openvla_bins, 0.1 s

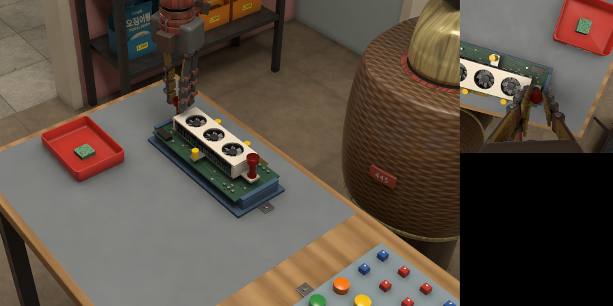R -102 -113 1344, -3 77 64, -86 -35 38, 23. Camera 885, 3 -77 -64

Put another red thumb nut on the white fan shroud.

128 128 128 127 162 157 25
